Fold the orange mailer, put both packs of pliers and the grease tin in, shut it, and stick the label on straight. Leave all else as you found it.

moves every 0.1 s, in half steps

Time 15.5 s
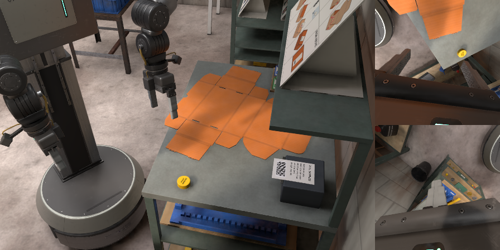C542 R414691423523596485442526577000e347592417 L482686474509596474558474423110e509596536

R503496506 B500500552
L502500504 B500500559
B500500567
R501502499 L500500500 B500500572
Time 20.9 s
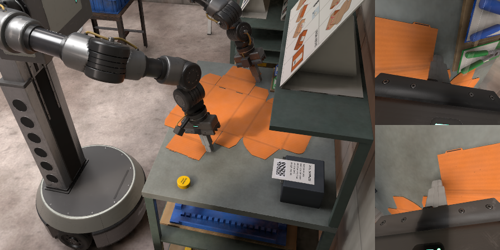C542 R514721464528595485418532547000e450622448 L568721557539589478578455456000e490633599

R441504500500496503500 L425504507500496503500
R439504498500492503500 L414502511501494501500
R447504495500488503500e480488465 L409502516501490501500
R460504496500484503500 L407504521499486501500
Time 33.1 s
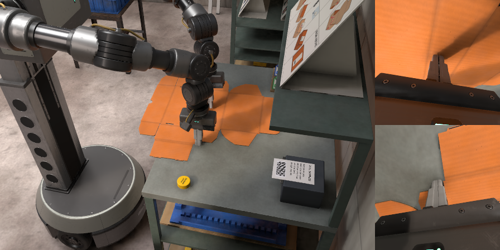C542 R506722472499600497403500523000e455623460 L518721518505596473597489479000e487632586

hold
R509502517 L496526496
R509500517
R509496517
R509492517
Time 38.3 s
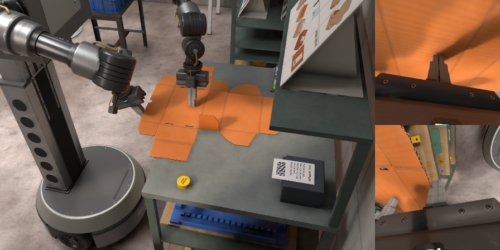C542 R458726515544590508411542520000e452637459 L501721522495596474598499478000e489633595

R514458497e512456505
R518452495e511450500
R528448493e507444493
R538448491e502444483
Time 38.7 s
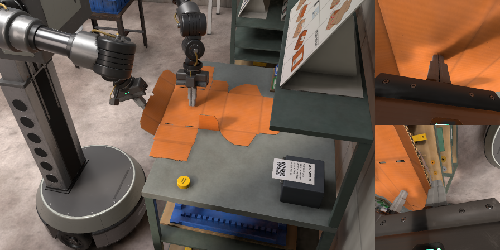C542 R461716514544590508411542520000e454627459 L501721522495596474598499478000e489633595

R549452488504500501500e486454460
R556460486507498504500
R561474481507498507500
R566488479509498511500
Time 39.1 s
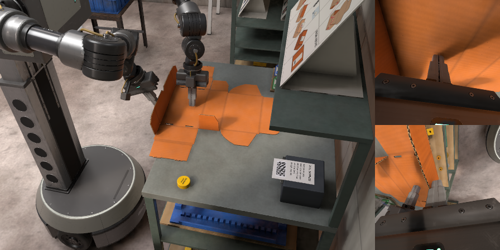C542 R472709512540591513409537521000e450620448 L501721522495596474598499478000e489633595

R568504479506498514500
R564516480505500515500
R555526485505500515500
R546532488503500514500
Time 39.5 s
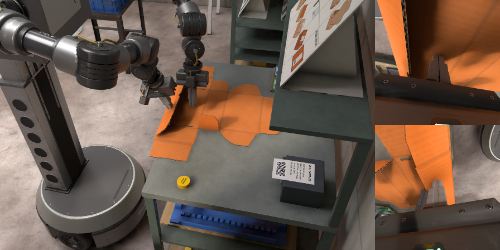C542 R483712509528594517405524521000e447622443 L501721522495596474598499478000e489633595

R534528490502502510500
R527522492500502506500
R512510492497502497500e503496506
R497494494495502487500
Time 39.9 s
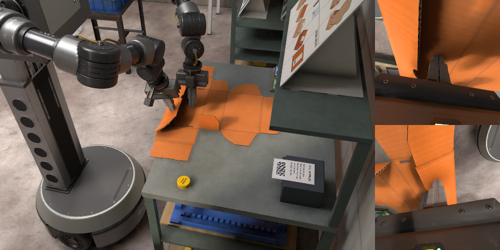C542 R484713509526595517405523521000e448623444 L501721522496596473598498478000e489633595

R470482500494502486500
R442476501495502490516
R421494498
R415516486500500500537
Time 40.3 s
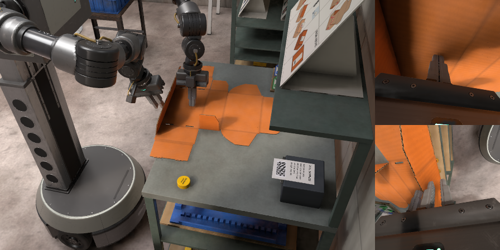C542 R471710508533593514407529521020e447620442 L501721522495596473598499478000e489633595

R425528466e476520467
R437528447499500501530
R452526431
R467520426500500503509
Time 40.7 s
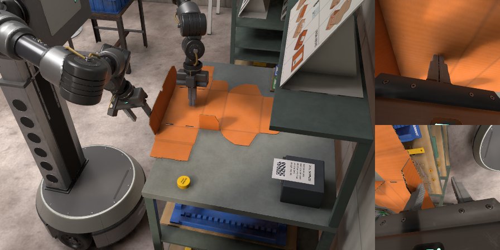C542 R457715497532594514407529521060e440625432 L501721522495596474598499478000e489633595

R501506443
R534494466
R555488491500500500500
R563486509
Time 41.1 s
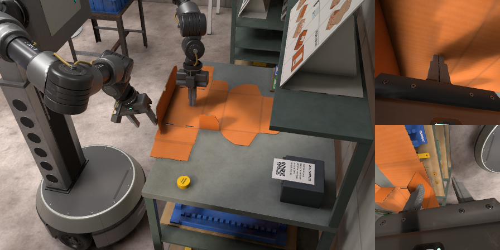C542 R464714491532594514407529521060e433624424 L501721522495596474598499478000e489633595

R559486530e537478537
R549488545
R531496558
R515502563500500500460
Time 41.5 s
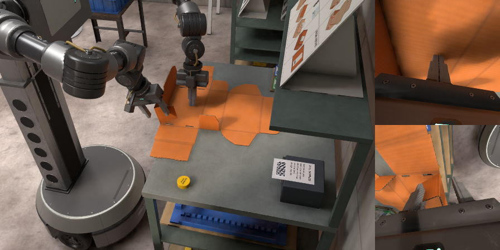C542 R472712501532594514407529522060e441622434 L501721522495596474598499478000e489633595

R499508557500500500460
R492508547500500500460
R495506528500498500460
R508502512500498500465
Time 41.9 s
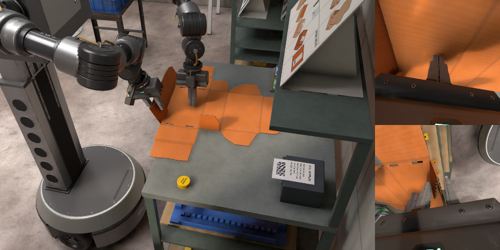C542 R471713509532594514407529521020e447623443 L501721522495596474598499478000e489633595

R512500505
R513500504
R503502506
R505502507
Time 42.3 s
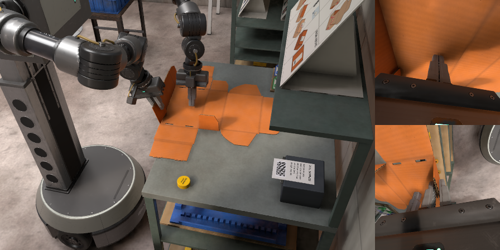C542 R473712509533594513407530522009e448623444 L501721522495596474598499478000e489633595

R505502507
hold
R505502507501498501500
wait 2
R505500507501498501535
R503498506
R502490504
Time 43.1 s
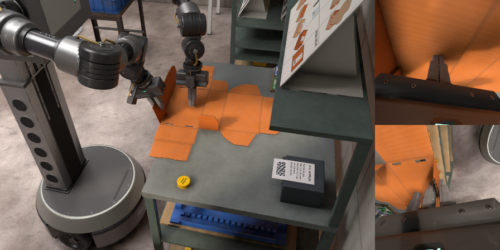C542 R473712510532594513407529522013e448623444 L501721522495596474598499478000e489633595

R499482501
R494464495
R493448490501500501460e498448490
R503450497502500507460
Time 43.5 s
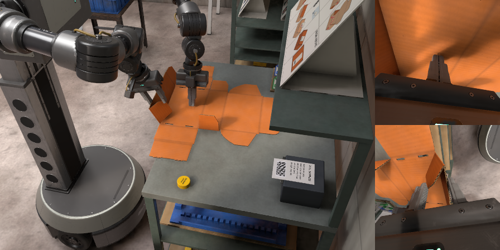C542 R472704509532594514407529521044e448616443 L501721522495596474598499478000e489633595

R520460508503500514460 L497524503
R543478521508500521460 L497516503
R559496530511498526472 L497504506503500503540
R562512536512498525500 L494486519501500501540
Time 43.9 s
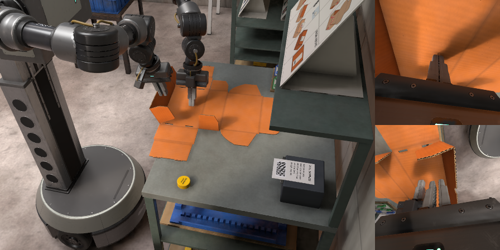C542 R479699513519596519404514522000e449611445 L501721522494597475598500478000e489633595

R561522540511500521500 L492462536500500500540
R556536546506500517500 L488440557499500501540
R552550550503500511500 L482430576499500501538e516452586
R544564546502500504500 L478432583500500500500
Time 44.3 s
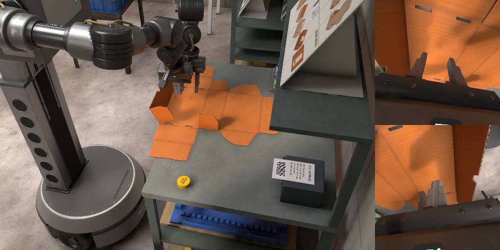C542 R492706523505597525402500522000e455618458 L498710533495596474598500478052e493626609

R537568540 L472438580501500496500
R527562527 L461450575501500493500
R515548516 L449462573500500489500
R506536508 L438476573499500483500
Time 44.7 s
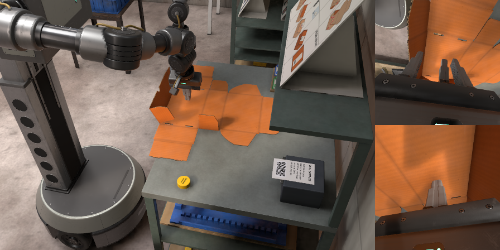C542 R498719529505597525402499522000e457627469 L490699550500596474598494479061e493619627

R500526503 L428490572501500479500
R500520500 L422498567500500476500e499476521
R499526499 L425502564500500476500e504462493
R499530499 L444502549501500482500e505464474
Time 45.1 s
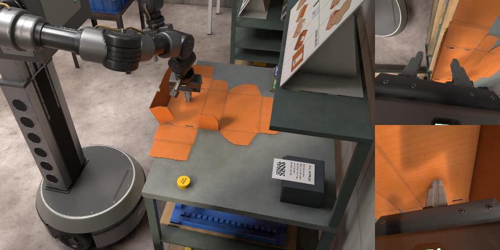C542 R498721530506597525402500522000e457629470 L474697565518595473595476479061e492614633

R499534499 L466502531500500489500e503468470
Re500516506 L486504515e502478477
R500534500500500503500 L500504506
hold
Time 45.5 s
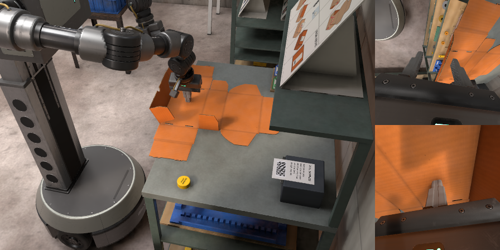C542 R498721530506597525402500522000e457628470 L468697569523593473593471479061e492610629

L506502500
L504506498
L497522500
L493544502503502500500
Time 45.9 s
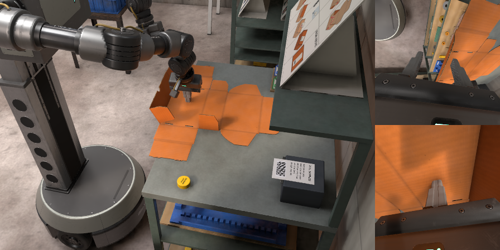C542 R498721530506597525402500522000e457628471 L468699569523594473593471479061e492611628

L504570498
L521586495
L541570494
L555540491
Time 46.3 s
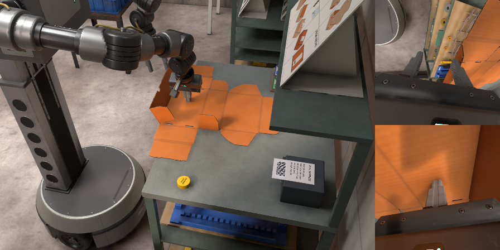C542 R498721530506597525402500522000e457628470 L470713569523594474593471478061e491627632

L560508482
L560490471
L553484457e508478480
L540486445e510482457
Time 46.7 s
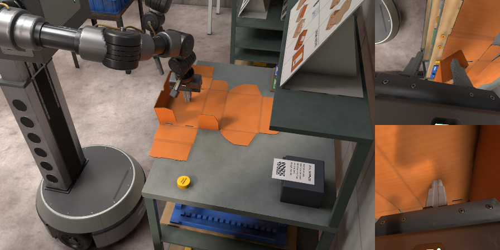C542 R498721530506597525402500522000e457628471 L481713563523594474593471478061e491626633

L520492437e509488437
L500498435e509498432
L483506441e506500429
L474510452500500500460
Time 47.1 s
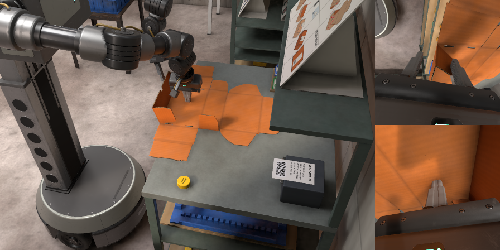C542 R498721530506597525402500522000e457628471 L481712550523594474593471478061e493625619

L482510467500500500460
L495506479499500501460
L507504487499500501461
L512502490
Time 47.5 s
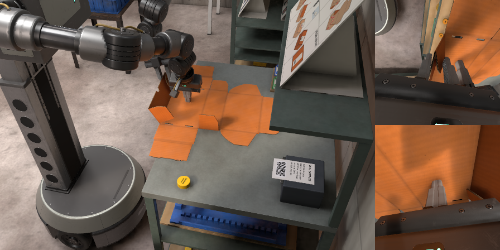C542 R498721530506597525402500522000e457628471 L478712545523594474593471479021e493626612

L514502491
L510502493
R500534500 L503504494
hold
L503504494500502503497
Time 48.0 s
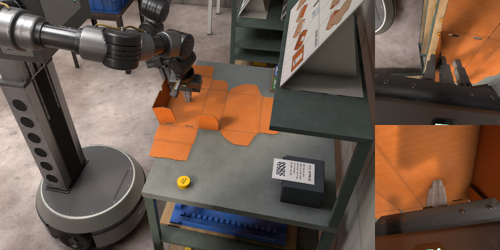C542 R498721530506597525402500522000e457628471 L480712544524593474593470479009e493625611

hold
hold
L501502496500502503535
L501500496
L501494499
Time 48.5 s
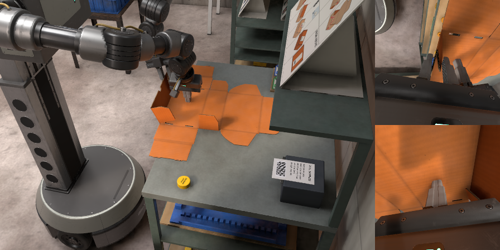C542 R498721530506597525402500522000e457628471 L480712543524594474593471479029e493625611

L502486504
L499466510
L502448515501500501460
R499528499 L519450520503500506460
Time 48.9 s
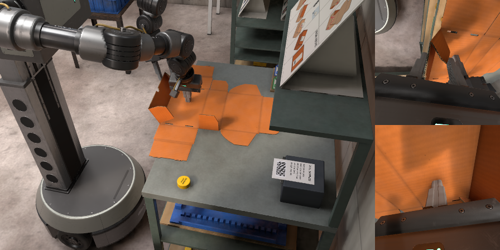C542 R498721530506597525402500522000e457628470 L479704545523594474593471479044e493619612

R501520499 L541462527508500512460
R504508496 L569482537513498518500
R512496492499500499500 L589498542516498521470
R536492476498500493500 L595514541516498521500e498494520
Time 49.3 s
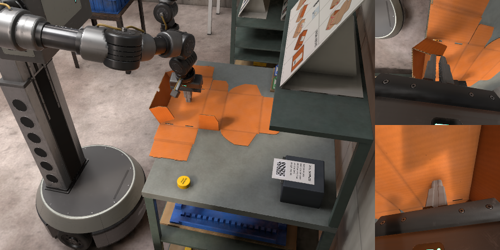C542 R499720529506597525402500522000e457628470 L492699553512598482596484477001e493613621

R557492462498500490500 L592526536515498516500e500500500
R567496453498500490500 L588538532515498511500e502512483
R570500456498500490500 L586550530513498507500e503520470
R557508465497500492500 L586562528512500505500
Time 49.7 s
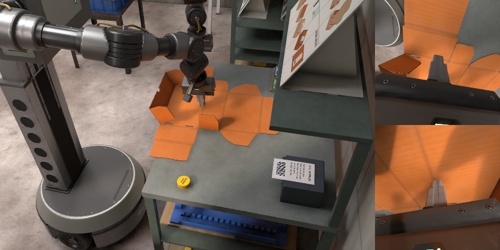C542 R513720520512596524403507522000e458627472 L511707560502600493597496478000e493615619

R537510477498500493500 L583566525510500504500
R515518489 L567560521510500501500
R503518494 L552550515508500500500
R497524497 L530538506
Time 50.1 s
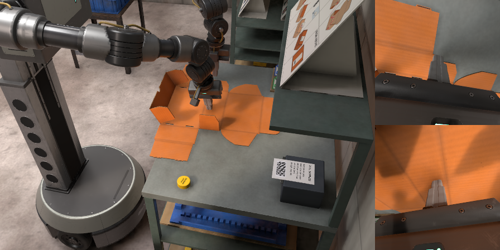C542 R518721517515596524403510522000e458628474 L526719565499600500597501477000e493622608

R497528497 L514530499
R496530499 L506522497
L503512494
L502506489
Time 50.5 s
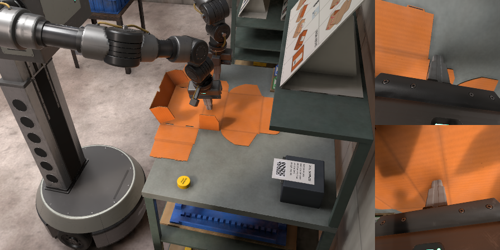C542 R518721517516596523403511522000e458628473 L527722565500600500597500477000e492625605

L501506482
R497530500 L499506480
R497530503 L501506484
L501506484
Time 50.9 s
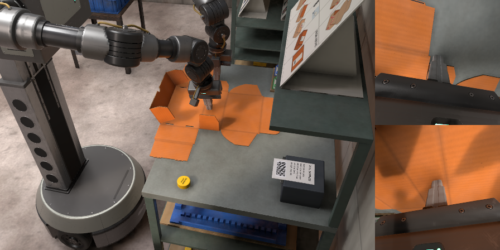C542 R518721517516596523403511522000e458628474 L527722563500600501597500478000e492626603

L501506484499500501500
L499504483
L499502483
L499498483
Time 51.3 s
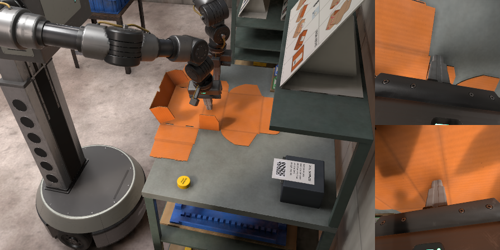C542 R518721517516596522403511522000e458628474 L527722563500600502598500478000e492626603

L501494482
L501488482
L499484480
L499478475
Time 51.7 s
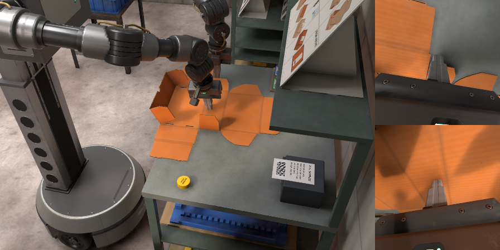C542 R518721517516596522403511522000e458628474 L527719563500600502598500478000e492624603

L497472470
L494470454
L489476435
L485486421494502503500
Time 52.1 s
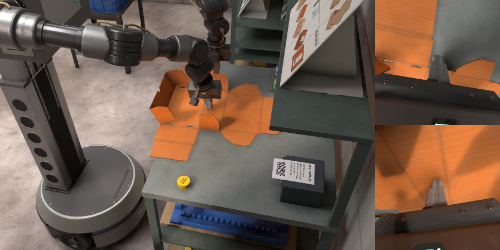C542 R518721517516596522403511522000e458628474 L525712555500600501597500478000e492620599

R497530503 L485496421492500503500
L489508430486500503500
L490520437479500505500
R497530503 L494530451476500505500
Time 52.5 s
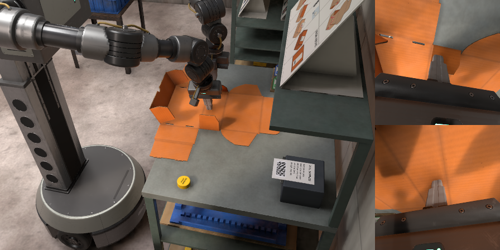C542 R518721517516596523403511522000e458628474 L522713540498600491597500477000e490622592

L497536465478500507500
L499534477485500505500e498524514
L502528486489500503500e498516511
L504520493493500502500
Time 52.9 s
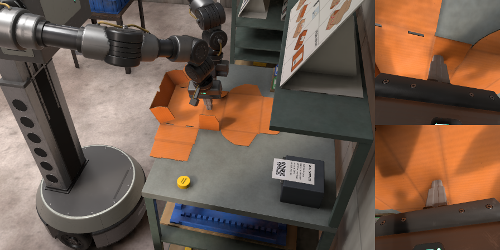C542 R518721517516596523403511522000e458628474 L520719535495598479597500477000e490628595

L503512497496500502500
L504508498
hold
hold
R497524503
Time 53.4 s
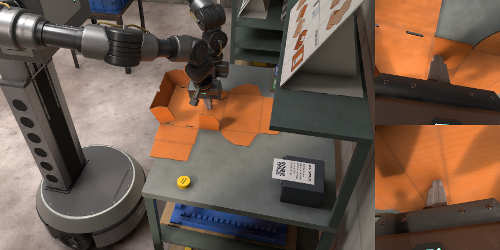C542 R518721517516596523403511522000e458628474 L520720534495597477597500477000e490629595

R496516504
R493506507
R486496512502500504500
R461494527502500507500
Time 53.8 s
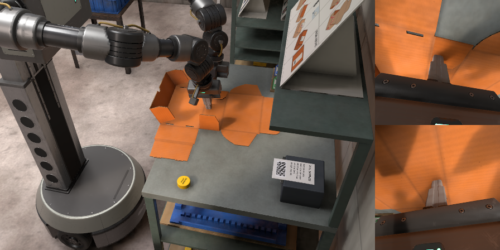C542 R516720518515596523403510522000e458628473 L521720534494597477597501477000e490628596

R442492536503500508500
R428496543503500511500e496492483
R429502541503500511500e498496490
R445506533502500510500
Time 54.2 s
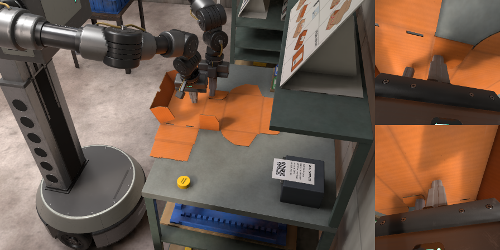C542 R502719527508597525403503522000e457626470 L521720534494597477597501477000e490628596

R465512520502500507500 L501506501500500500540
R486518509 L503504503500500500540
R496520502 L506498505500500500540
R500524500 L513484512500500500540
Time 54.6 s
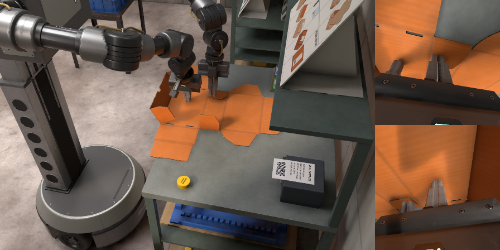C542 R498721529506597526403500522000e457628470 L521719535494597477597500477012e490628596

R501530499 L518472519500500500540
R501532499 L518474519504500501540
R501534499 L516484518509500502540
L515496516511500502540
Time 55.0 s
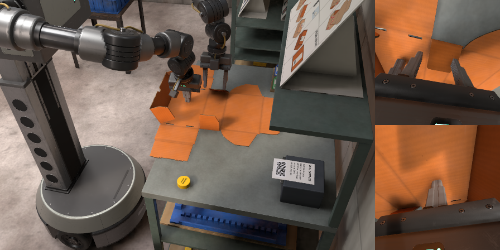C542 R498721529506597525403500522000e457628470 L523714539494598479597501477070e491624597

L515500516514500502540
L513504518516500504500
L512502517513500504500
L509504514511500502500
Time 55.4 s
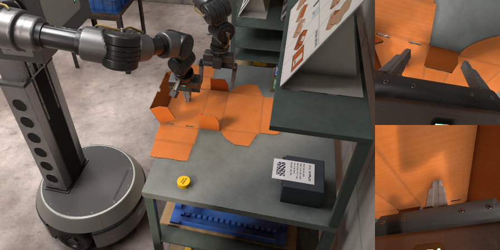C542 R498721529506597526403500522000e457628470 L525713542492599489597505478110e489623590

L506506511509500502500
L499510507506500503500
L495512506
L492510503
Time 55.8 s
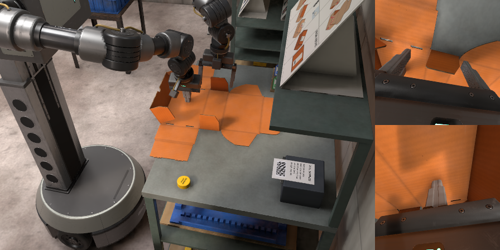C542 R498721529506596526403500522000e457628470 L524714544491599493597507478110e489623588

L489504503
L486492503500500503500
L485484505
L479480505502502507500
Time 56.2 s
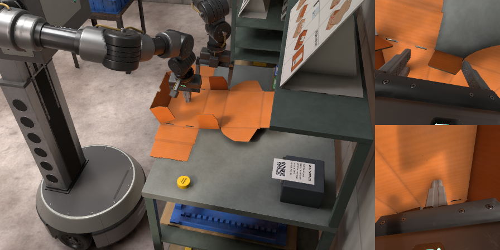C542 R498721529506597526403500522000e457628470 L522712545492599493597506478110e490621593

L475476507503502508500
L466476507502500510500
L459478509503500511500e505472518
L455484513503502514500e506470517
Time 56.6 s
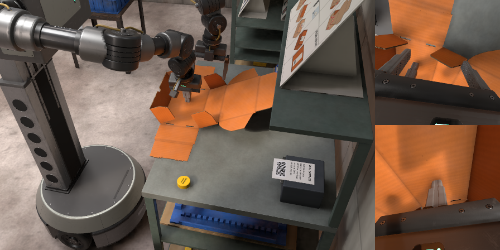C542 R498721529506597526402500522000e457628470 L516705546490599494597509478110e492616598

L450488513503502514500e504476520
L447498513503500514500
L448506515503500514500
L454514515e501494514
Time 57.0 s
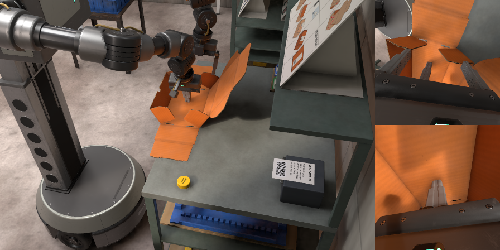C542 R498721529506597525402500522000e457628470 L506700548486599494597513478110e492611604

L461520513
L472526510503500503500
L483528506501500496500
L493528505501500493500
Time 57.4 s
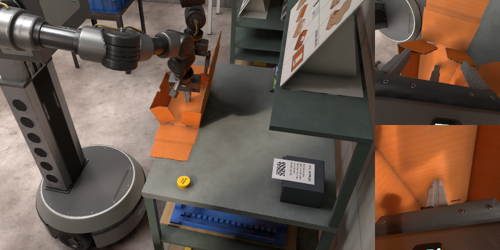C542 R498721529506596525402501522000e457628470 L500702550489599495597509478109e493610608

L497526503501500493485
L504524501501500496500
L508526500501500499472
L511528500500500497500
